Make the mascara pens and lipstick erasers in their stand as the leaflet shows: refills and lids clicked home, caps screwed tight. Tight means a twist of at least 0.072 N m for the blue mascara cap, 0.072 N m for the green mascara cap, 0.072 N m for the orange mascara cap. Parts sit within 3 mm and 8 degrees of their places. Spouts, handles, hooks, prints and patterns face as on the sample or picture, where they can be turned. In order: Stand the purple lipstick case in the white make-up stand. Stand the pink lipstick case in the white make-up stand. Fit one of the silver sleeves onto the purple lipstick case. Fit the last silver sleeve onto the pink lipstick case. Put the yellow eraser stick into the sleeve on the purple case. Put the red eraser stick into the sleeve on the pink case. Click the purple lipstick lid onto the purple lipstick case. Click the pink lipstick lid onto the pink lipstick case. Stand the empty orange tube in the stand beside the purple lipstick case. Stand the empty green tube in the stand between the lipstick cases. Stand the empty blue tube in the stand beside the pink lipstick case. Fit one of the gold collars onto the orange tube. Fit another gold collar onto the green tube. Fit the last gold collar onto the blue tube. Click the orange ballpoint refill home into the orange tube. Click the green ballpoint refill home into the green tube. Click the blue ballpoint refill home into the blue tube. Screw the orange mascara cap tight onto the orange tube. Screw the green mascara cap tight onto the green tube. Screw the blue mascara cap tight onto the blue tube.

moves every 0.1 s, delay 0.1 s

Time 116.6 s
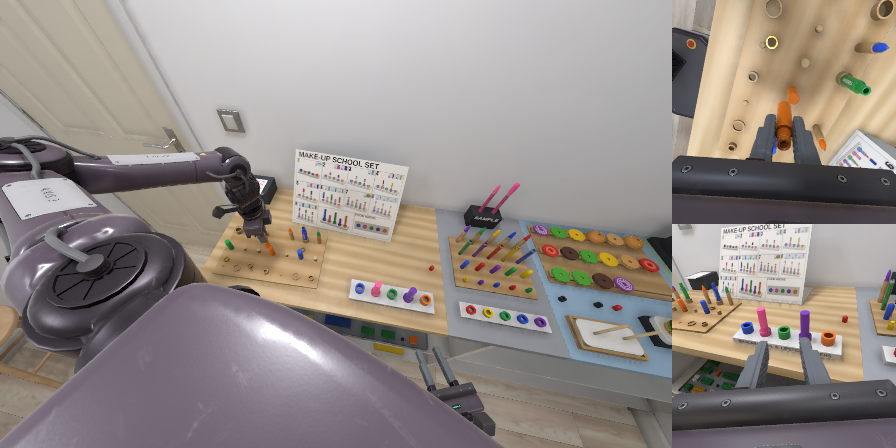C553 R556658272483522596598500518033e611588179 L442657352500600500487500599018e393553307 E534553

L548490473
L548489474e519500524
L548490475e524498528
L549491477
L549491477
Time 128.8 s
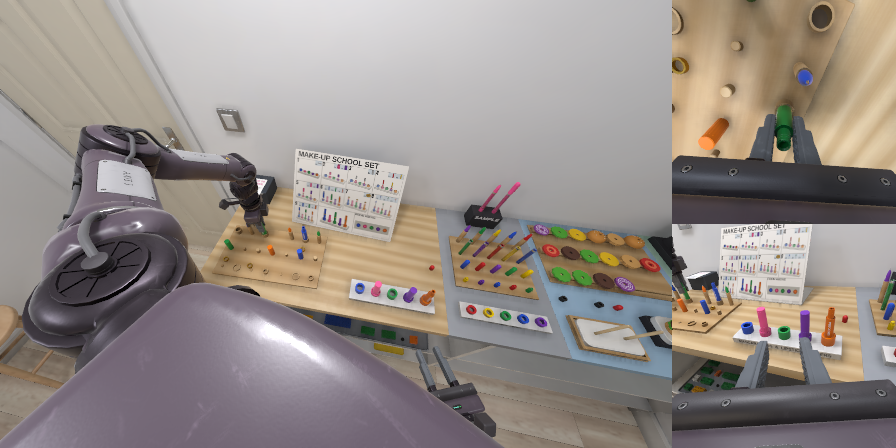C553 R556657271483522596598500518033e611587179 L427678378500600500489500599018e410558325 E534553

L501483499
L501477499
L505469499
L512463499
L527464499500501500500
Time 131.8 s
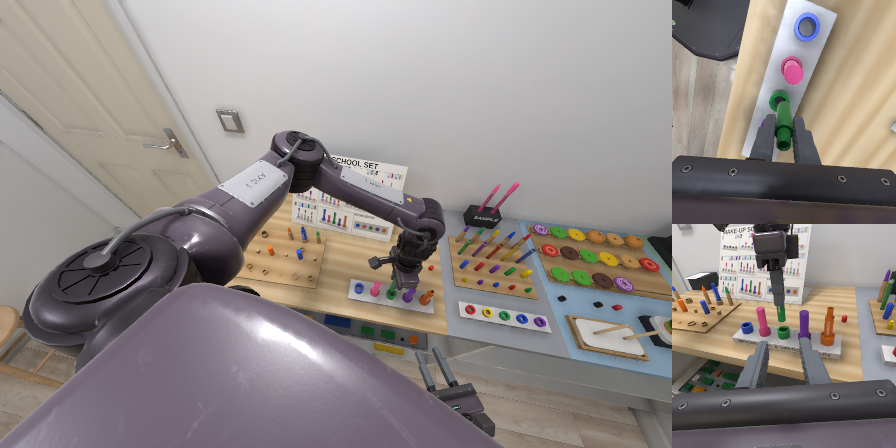C553 R555658271483522596598500518033e610588179 L545666318500600500492500600018e479566335 E534553

hold
hold
L499499500
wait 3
L498500500
L497500501
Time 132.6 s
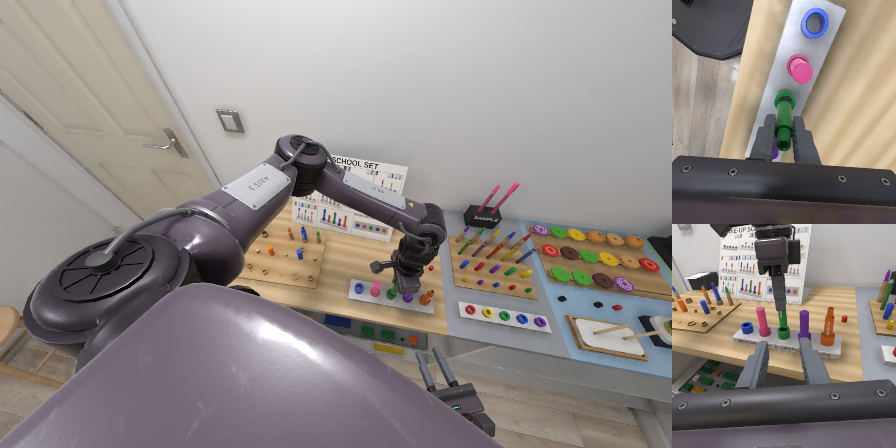C553 R555658271483522596598500518033e610588179 L546667317500600500492500600018e481568334 E534553

hold
hold
hold
L498503499
L498507499
L499508499
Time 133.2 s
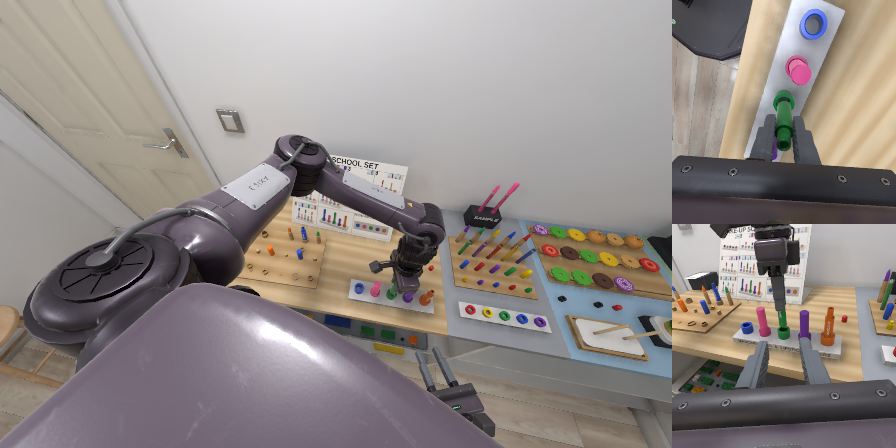C553 R555658271483522596598500518033e610588179 L546667317500600500492500600018e480568334 E534553

L499508500500500500500
L499510500
L499512500
L498511500
L498508499
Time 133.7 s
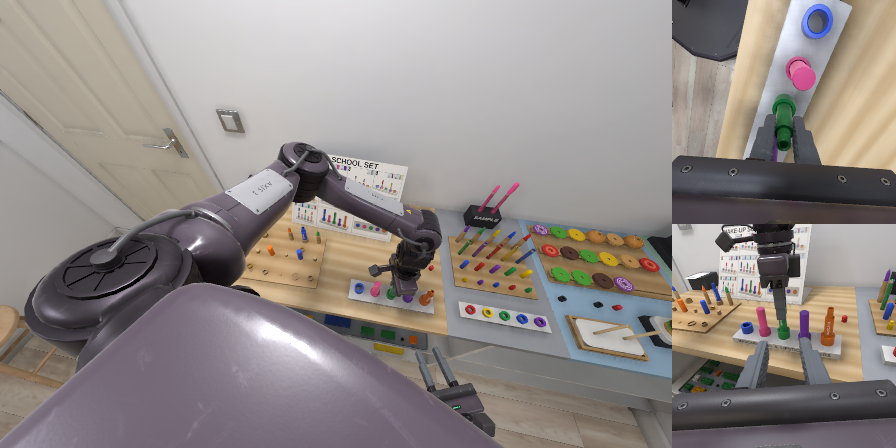C553 R555658271483522596598500518033e610588179 L546674317500600500492500600018e481571333 E534553

hold
L499501500
hold
hold
L499500500500500500515
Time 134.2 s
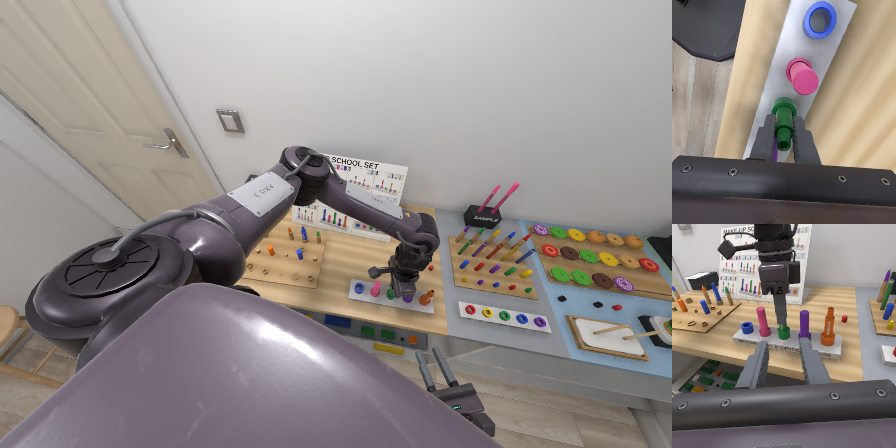C553 R555658271483522596598500518033e610588180 L546676317500600500493500600018e482573332 E534553

hold
hold
hold
hold
hold
L498498499
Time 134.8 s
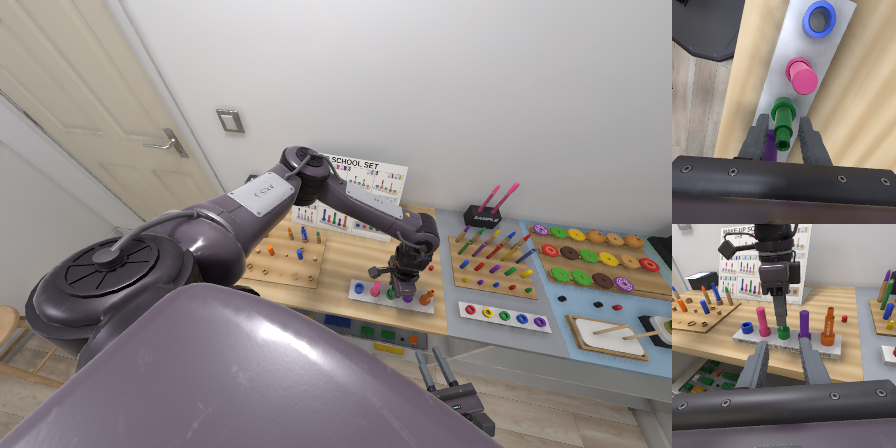C553 R555658271483522596598500518033e610588179 L546676317500600500492500600033e482573332 E534553

L498493499
L499485500
L499475500
L497468501e497482506
L491472505
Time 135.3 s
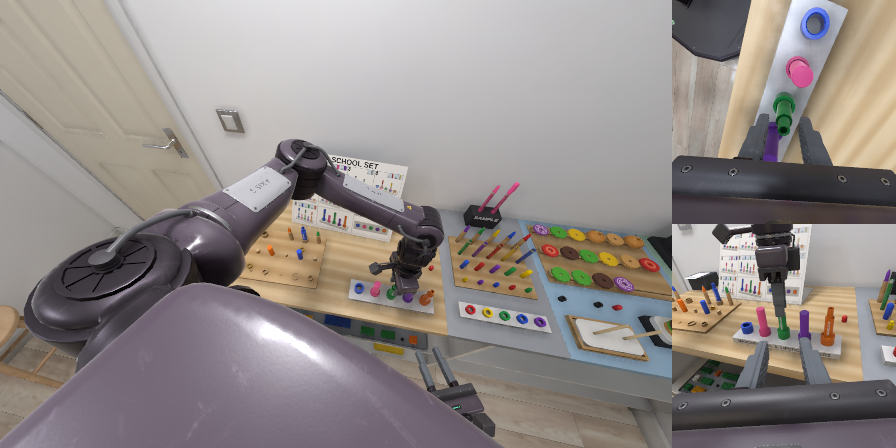C553 R555658271483522596598500518033e610588179 L545668317500600500492500600033e480570333 E534553

L482481512
L470488520
L460492528
L455495531
L453497532e457490505
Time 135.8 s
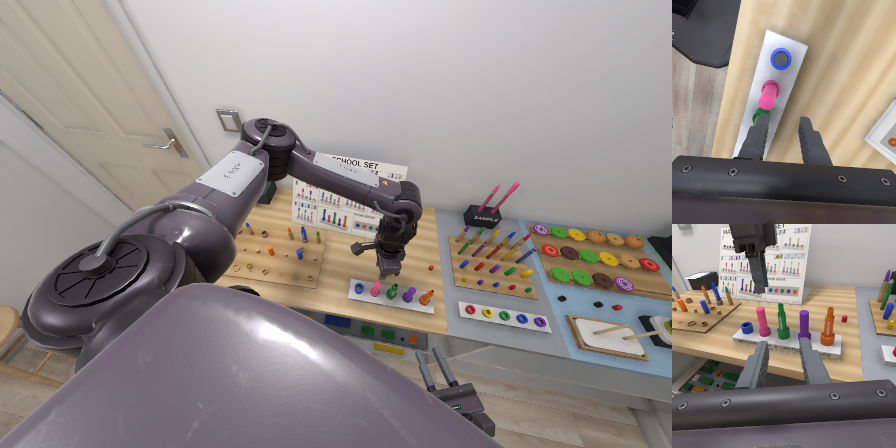C553 R555658271483522596598500518033e610588179 L531660327500600500492500600033e467563339 E534553

L454498532e457490502
L455498532e457492499
L454499532e461492497
L455500532
L455500532
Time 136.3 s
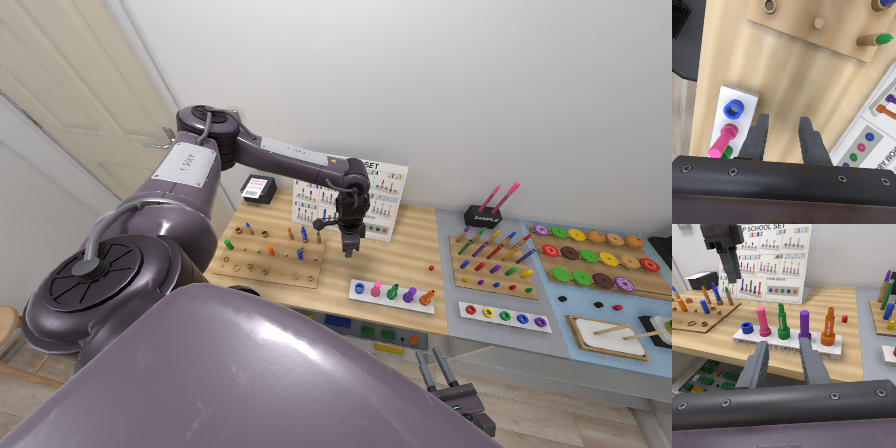C553 R555657271483522596598500518033e611587179 L506658345500600500493500600033e442557339 E534553

L455500532
L454502532
L455503532
L457504530e482496492
L461505527
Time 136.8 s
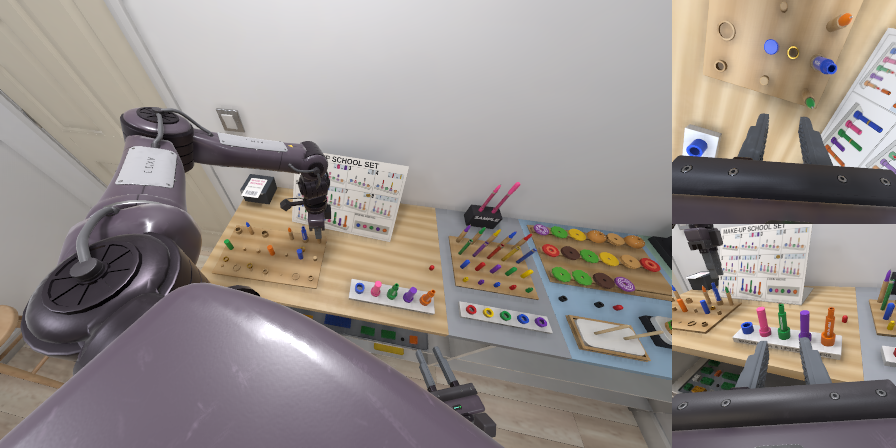C553 R555657271483522596598500518033e611587179 L482660363500600500493500600033e425556333 E534553

L468506522
L476508516
L486508510
L494507503
L498503500
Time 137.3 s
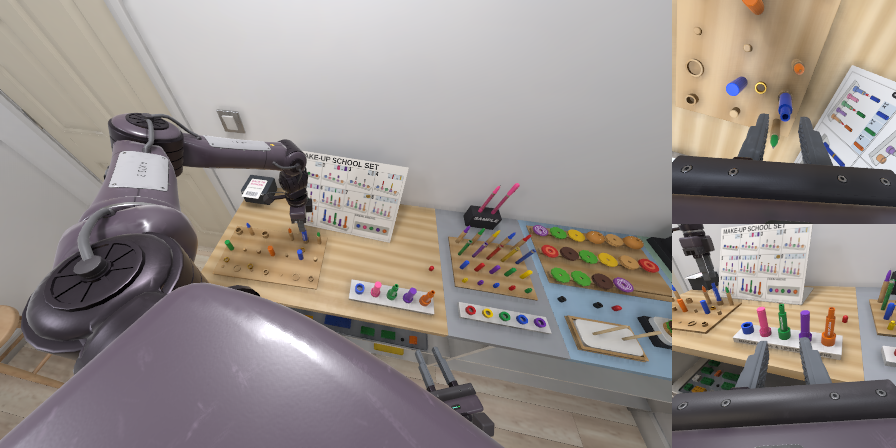C553 R555658271483522596598500518033e611588179 L468665372500600500492500600033e420557331 E534553

L500500499
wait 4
L501499498
hold
L501499498
hold
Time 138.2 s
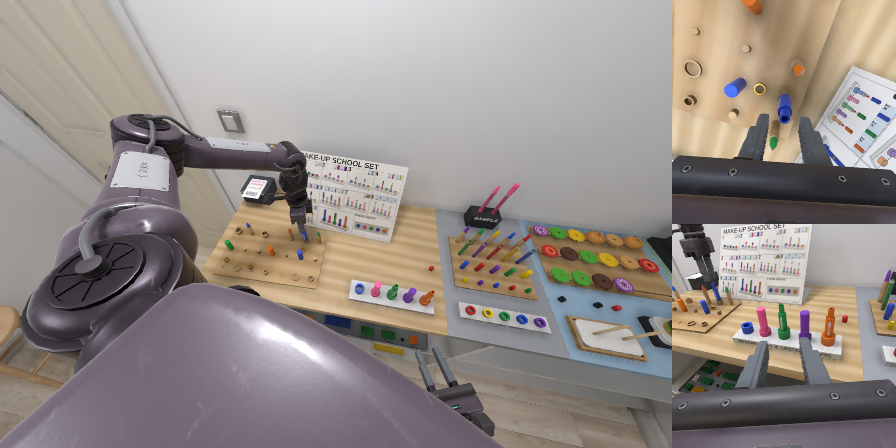C553 R555658271483522596598500518033e611588179 L468666372500600500493500600033e420557331 E534553

hold
hold
L500503499
L500508499
L500515499
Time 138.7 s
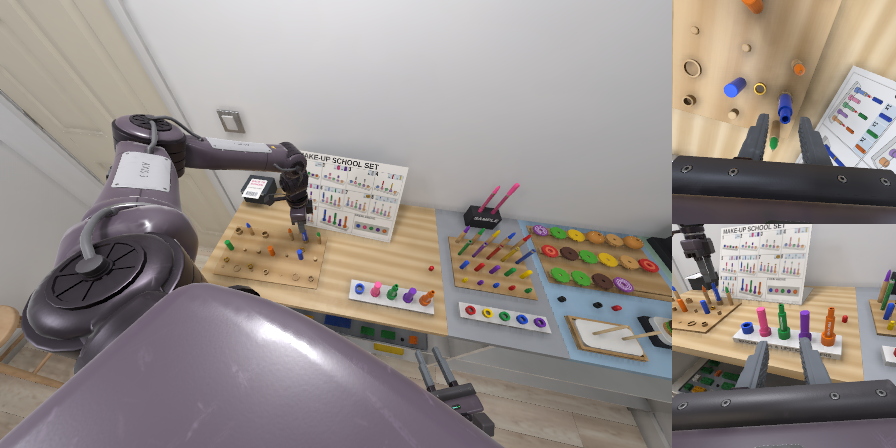C553 R555658271483522596598500518033e611588179 L468666372500600500492500600033e421558331 E534553

L500520499
L500521499
L500519500
L500513499
L500507499
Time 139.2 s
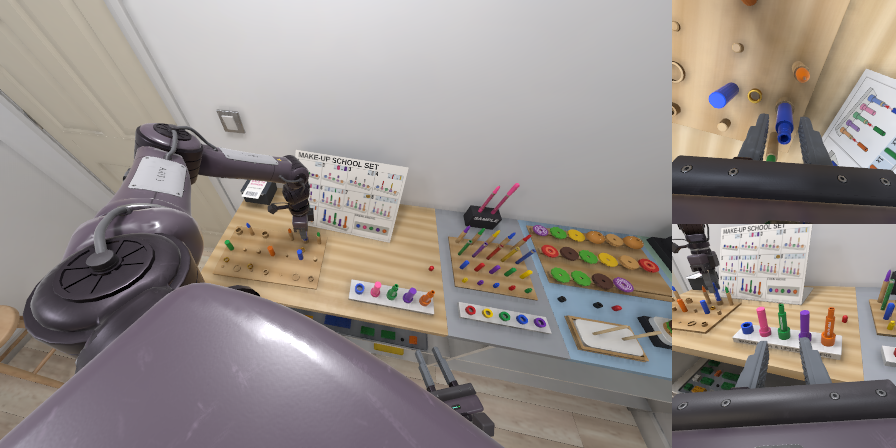C553 R555658271483522596598500518033e611588179 L469677372499600500493500600033e425562333 E534553

L500503499
L500500499
hold
L500499499500500499467
hold
hold
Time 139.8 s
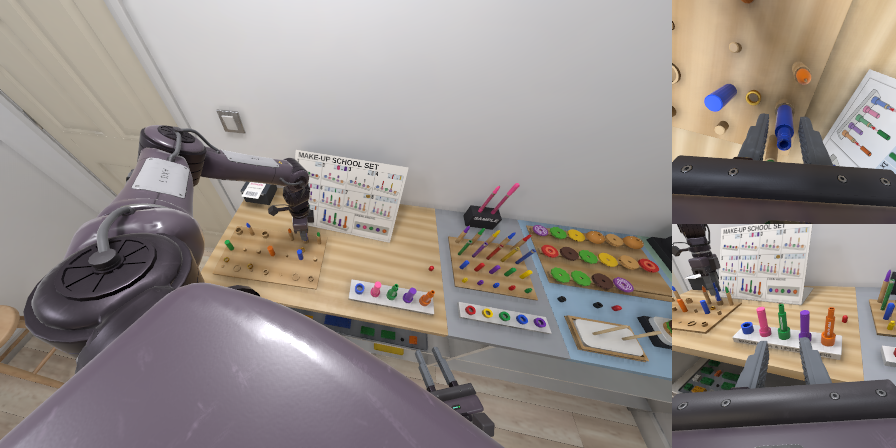C553 R555658271483522596598500518033e611588179 L468679373500600500493500600033e425563333 E534553

hold
hold
hold
hold
hold
L500495499
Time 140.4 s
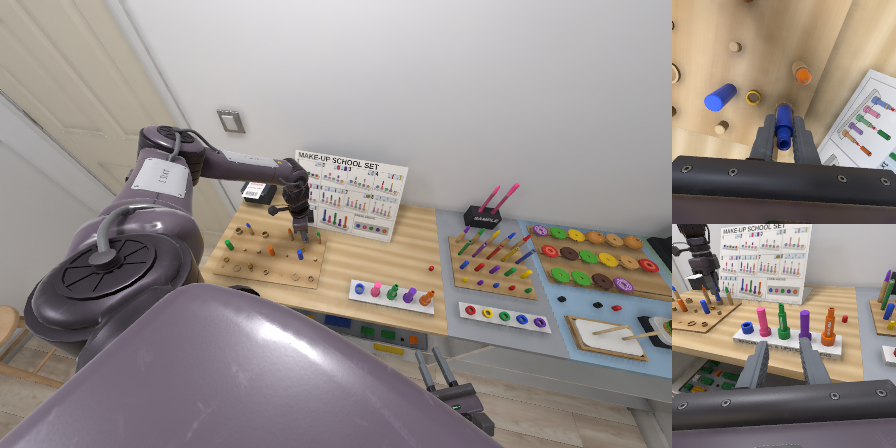C553 R555658271483522596598500518033e611588179 L468679373500600500493500600018e425563333 E534553

L500491499
L500484499e498491501
L500479498
L505478493
L512481486
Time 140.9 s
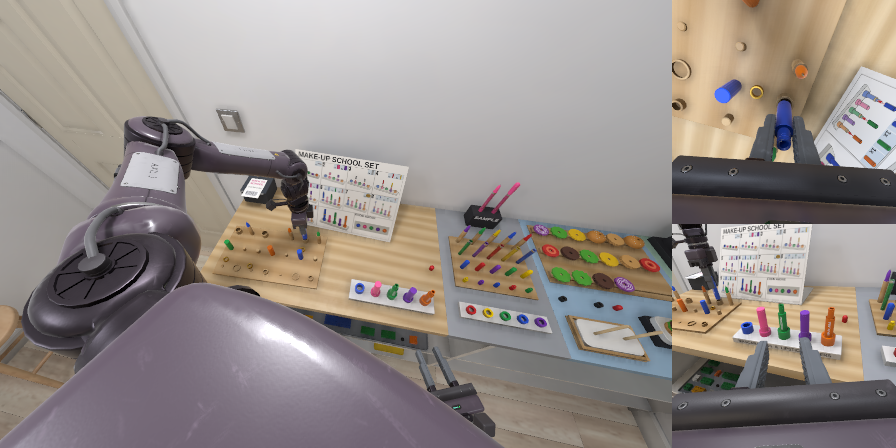C553 R555658271483522596598500518033e611588179 L469671372500600500492500600018e423559332 E534553

L521485478
L529488470500501501500
L533491465
L535493463e516501507
L534495463e519500508
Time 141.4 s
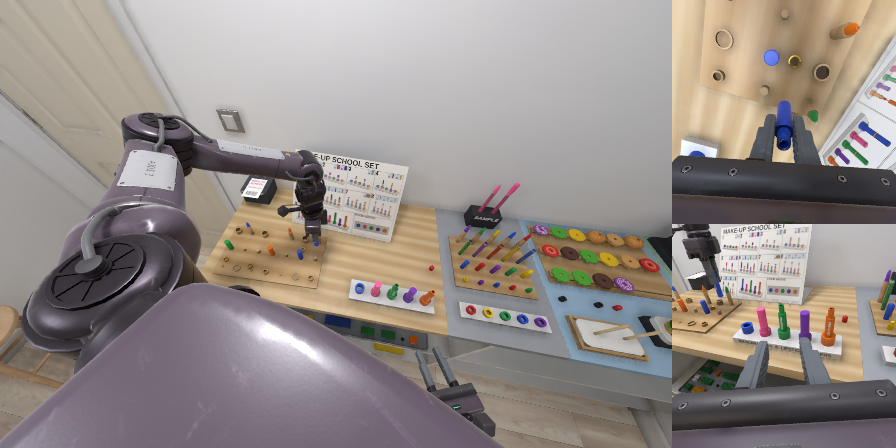C553 R555658271483522596598500518033e611588179 L483665358499600500493500600018e424558333 E534553

L535495464
L534496463500501500500
L534497463
L534499463
L534499464499501500500e535504507
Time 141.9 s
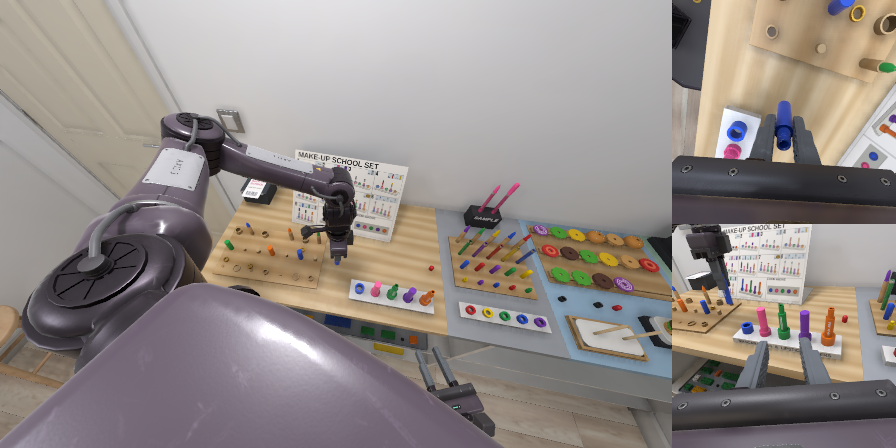C553 R555658271483522596598500518033e611588179 L502663338500600501494499600018e435560337 E534553

L531500467
L527502471
L521505476
L515508483
L508508491500501499500
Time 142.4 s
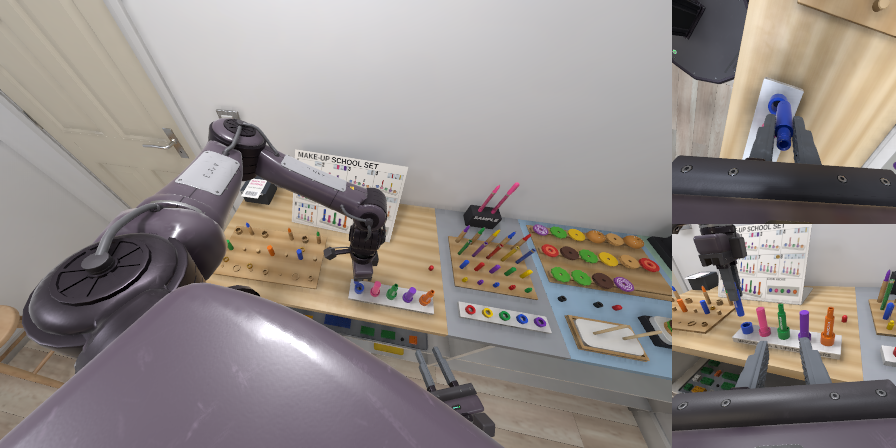C553 R555658271483522596598500518033e610588179 L517665323499600500495500600018e452563339 E534553

L503506496
L500503498
L499501499
hold
hold
hold
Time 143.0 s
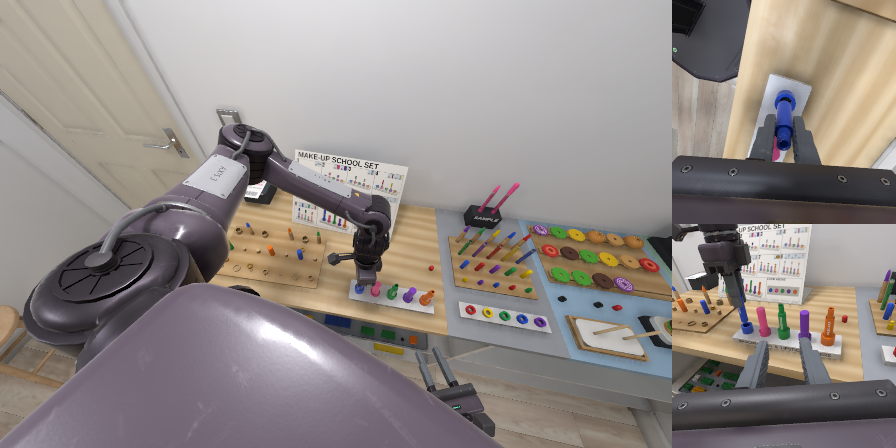C553 R555658271483522596598500518033e610588179 L519667321500600500496500600018e455566339 E534553

hold
hold
L498499500
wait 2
L499500500
hold
L499502499
L500505499
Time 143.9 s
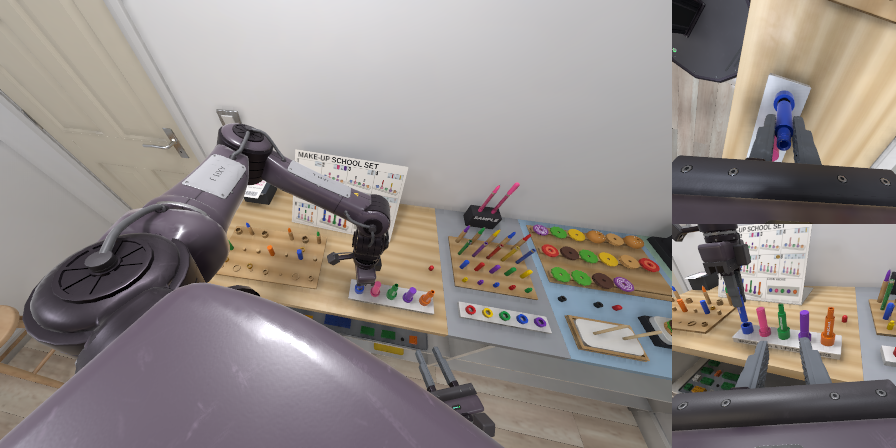C553 R555658271483522596598500518033e610588179 L519667322500600500496500600018e455566339 E534553

L500508500
L500508500
L499509499
L499512499
L499512500
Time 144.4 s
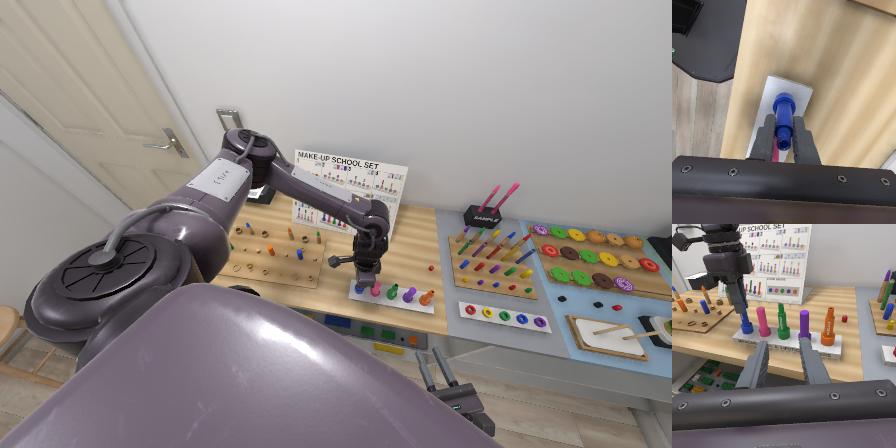C553 R555658271483522596598500518033e610588179 L519671322500600500496500600018e456568338 E534553

L499510500
L499506499
hold
hold
L499501499500500500515
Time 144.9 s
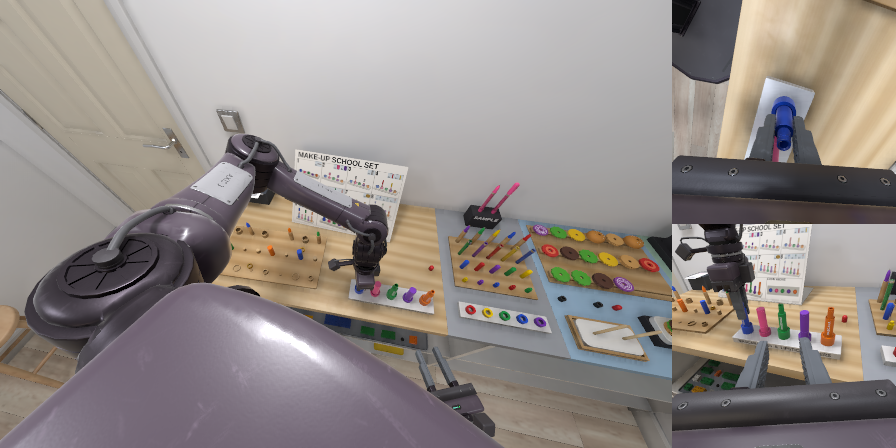C553 R555658271483522596598500518033e610588179 L519676322500600500496500600018e457570338 E534553

hold
hold
hold
hold
hold
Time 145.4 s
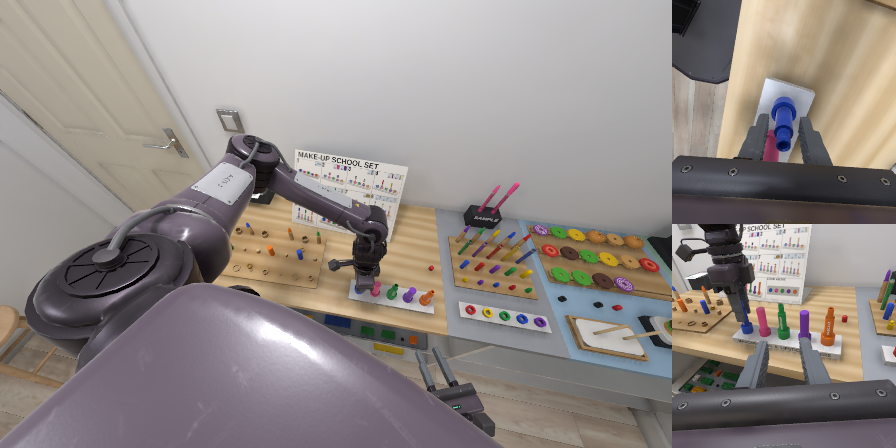C553 R555658271483522596598500518033e610588179 L519676322500600500496500600033e457570338 E534553

L499495500
L499489500e501492502
L500480499
L499470499
L498469505500503500500
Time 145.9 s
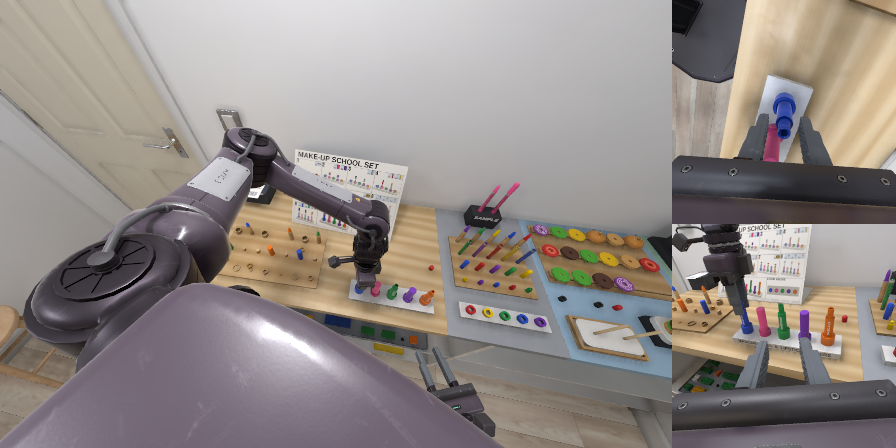C553 R555658271483522596598500518033e610588179 L519670321500600500496500600033e456567339 E534553

L497476514500508500500
L495482525500514500500
L490486538500520500500
L482488545500523500500
L475490546500523500500e477485499
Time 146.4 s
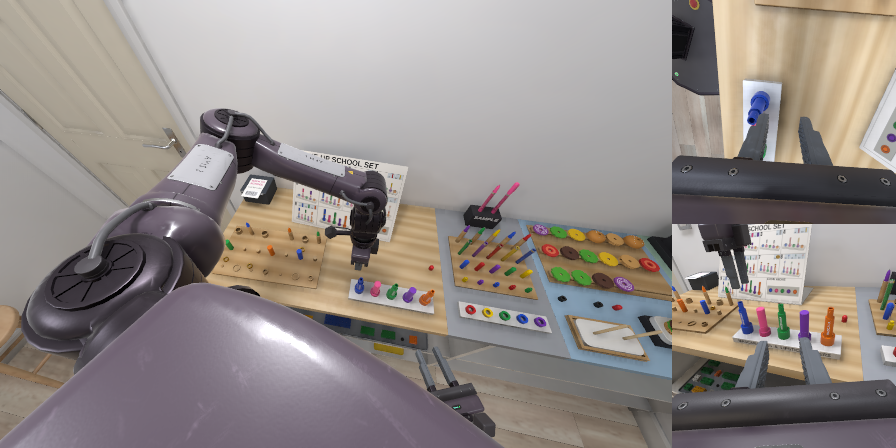C553 R555658271483522596598500518033e610588179 L516659335500600500521500598033e450559340 E534553

L468493542500523499500e476485498
L463495538500524499500
L458496534500524500500
L455499529501523500500
L452505522501524500500
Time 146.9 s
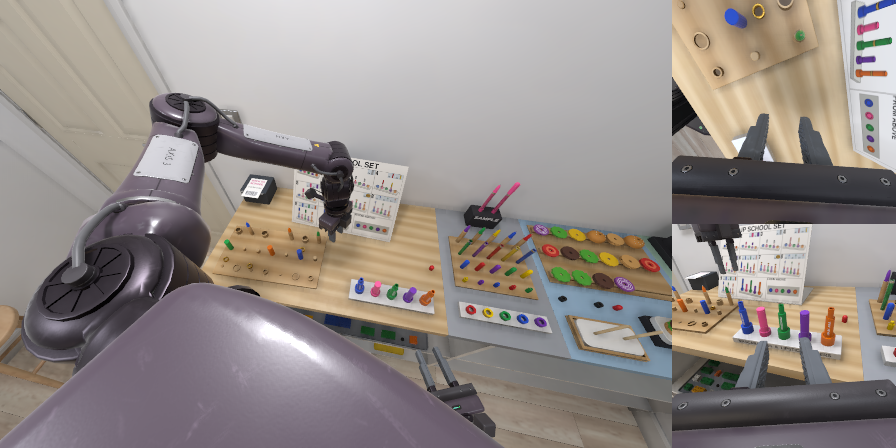C553 R555658271483522596598500518033e611588179 L497655357500600500561500580033e436552338 E534553

L450511516500524500500
L452519509500524500500e477500491
L457528502501524500500e481507491
L466535499501523499500e487514493
L476540497500523499500e498517498
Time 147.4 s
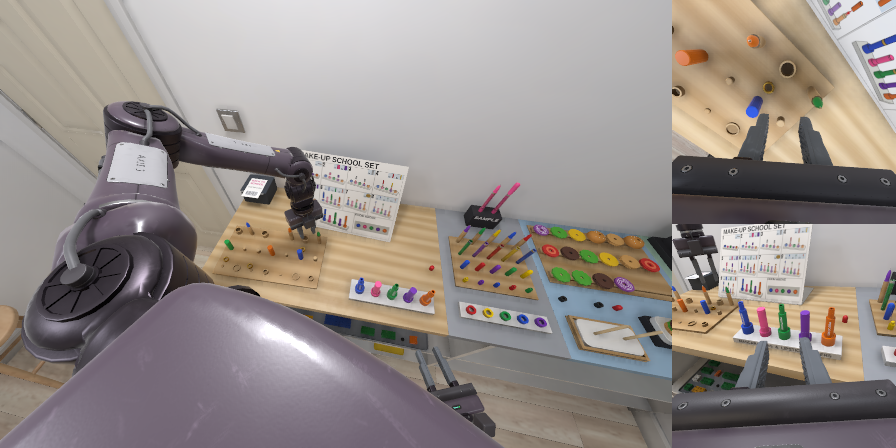C553 R555658271483522596598500518033e611587179 L472666363500600500589500545033e421553332 E534553

L486537497500524500500e505517501
L494532497501524500500e509517503
L498524498501521500500
L499514498501517499500
L499507498500511499500
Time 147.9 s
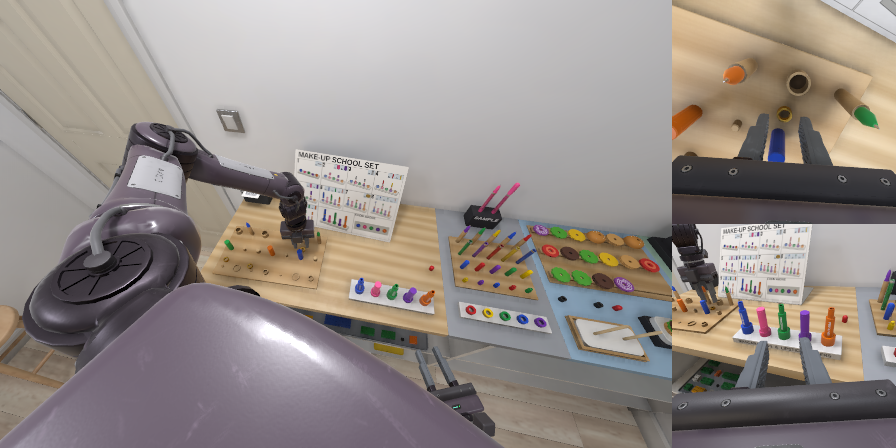C553 R555658271483522596598500518033e611588179 L466683362500600500600500508033e422561332 E534553

hold
hold
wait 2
L501499499
L501499498
L501499498
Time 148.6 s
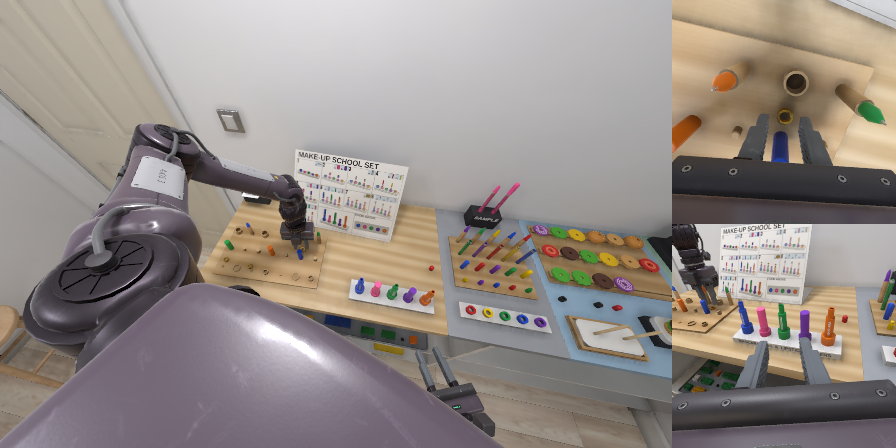C553 R555658271483522596598500518033e611588179 L466685362500600500600500498033e423562332 E534553

hold
hold
L500504499
L500510500
L500511499
L500508499
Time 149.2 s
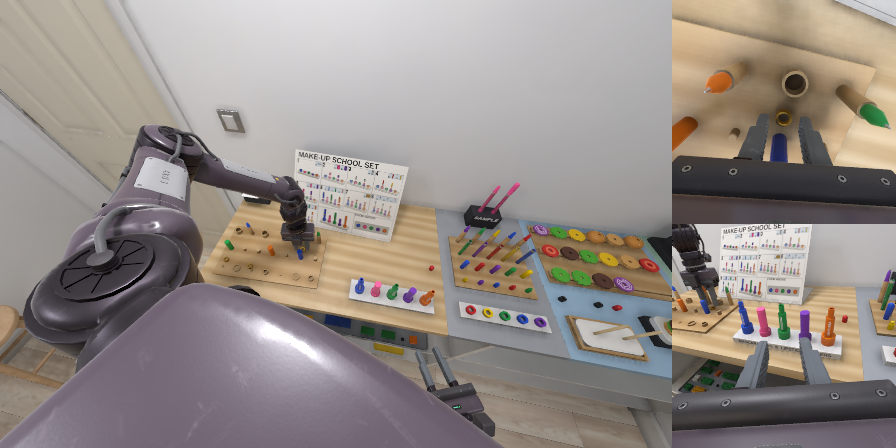C553 R555658271483522596598500518033e611588179 L467687362500600500600500498033e424563332 E534553

L500504499
L499501499
hold
L499499499501500500467
L500499499
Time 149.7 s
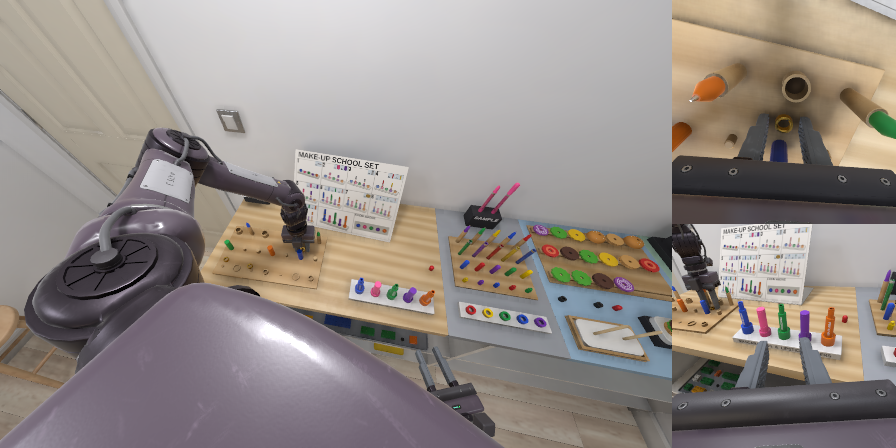C553 R555658271483522596598500518033e611588179 L466690362500600500600500498033e425565333 E534553

hold
hold
hold
hold
hold
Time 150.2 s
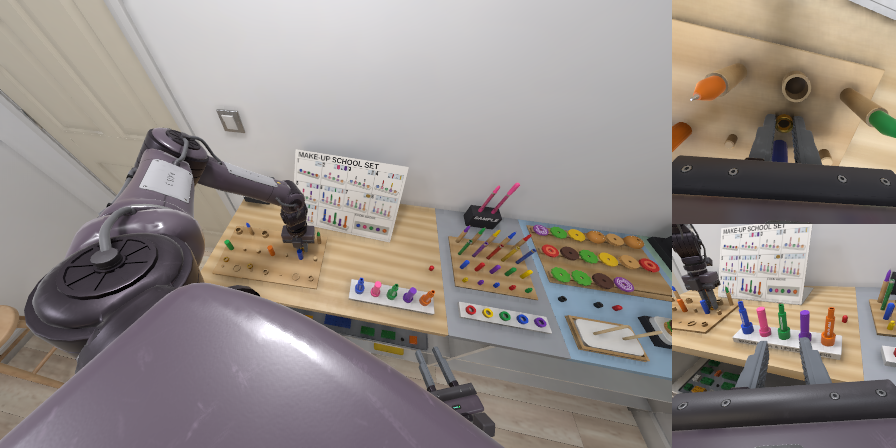C553 R555658271483522596598500518033e611588179 L466690362500600500600500498018e425565333 E534553

hold
L500494499
L501488499
L508480498e496497499
L518475497
L533474493
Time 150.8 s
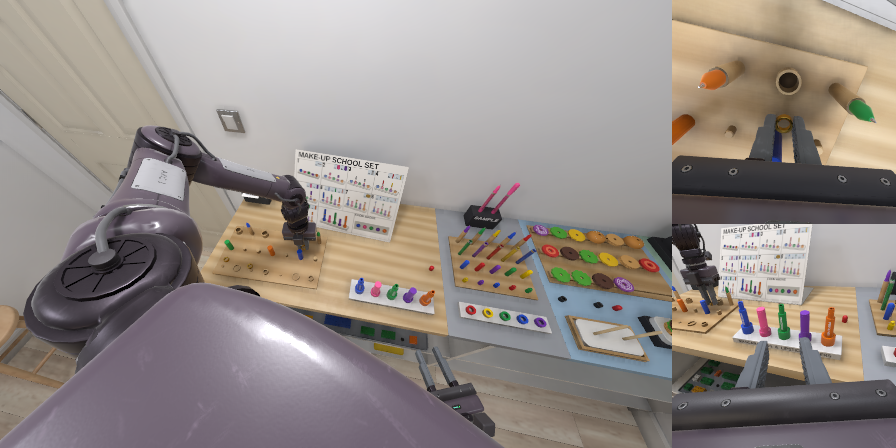C553 R555658271483522596598500518033e611588179 L469684361501600501600499498018e423563332 E534553

L545477489
L550481486499500501500
L552483484
L552485481
L550487479
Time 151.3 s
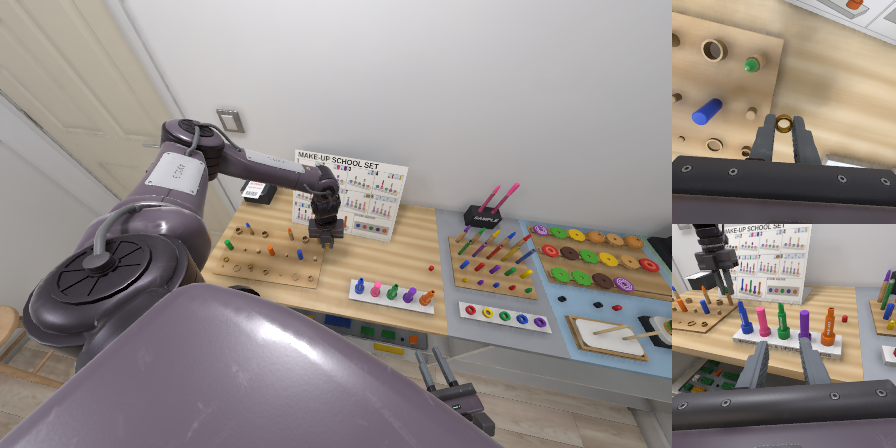C553 R555658271483522596598500518033e610588179 L494673355500600500600500498018e434562336 E534553

L549488479e540500507
L549489478
L550489477
L549489476
L548489475e546499497
